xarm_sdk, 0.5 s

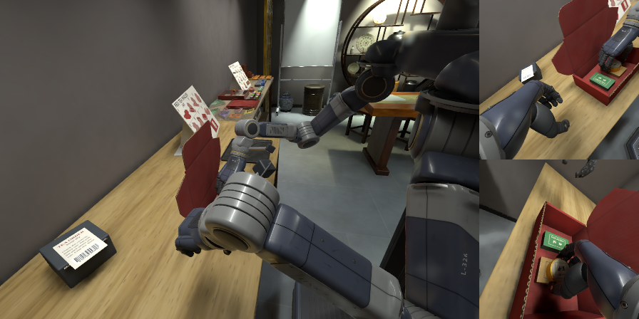R 497 18 835, 0 0 -100, 32 95 0, 48, tips 15 16 124, 21 78 125, 4 79 125, -12 73 122, -27 75 109. L 462 306 952, -8 -24 -97, -94 33 0, 38, tips 15 -20 124, 21 -73 125, 4 -74 126, -13 -74 122, -27 -76 109. Base. Camera 334 584 1317, 21 -84 -49, -97 -22 -4
right.set_servo_cartesian([496.6, 17.8, 835.3, -179.8, 0.0, 161.3])
right.set_gripper_position(426)
right.move_thumb(14.9, 15.6, 124.2)
right.move_index(21.4, 78.1, 125.2)
right.move_middle(3.7, 79.3, 124.9)
right.move_ring(-12.5, 72.6, 121.6)
right.move_little(-27.0, 75.1, 109.1)
left.set_servo_cartesian([462.0, 305.8, 952.3, -179.8, -14.8, -109.6])
left.set_gripper_position(338)
left.move_thumb(15.2, -20.4, 124.0)
left.move_index(20.6, -73.3, 125.3)
left.move_middle(4.1, -73.7, 125.5)
left.move_ring(-12.8, -74.3, 121.8)
left.move_little(-27.1, -75.7, 109.3)
base.move(0.0, 0.0, 0.0)

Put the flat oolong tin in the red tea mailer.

right.set_servo_cartesian([496.5, 17.6, 834.8, -179.7, 0.0, 161.3])
right.set_gripper_position(460)
right.move_thumb(15.1, 13.1, 124.3)
right.move_index(21.1, 80.7, 125.5)
right.move_middle(4.1, 81.5, 125.3)
right.move_ring(-12.5, 75.6, 121.6)
right.move_little(-27.0, 78.1, 109.1)
left.set_servo_cartesian([462.3, 305.9, 952.2, -179.8, -14.8, -109.5])
left.move_thumb(15.4, -20.3, 124.0)
left.move_index(20.5, -73.5, 125.3)
left.move_middle(4.1, -73.7, 124.8)
left.move_ring(-12.8, -73.4, 121.8)
left.move_little(-27.2, -75.6, 109.3)
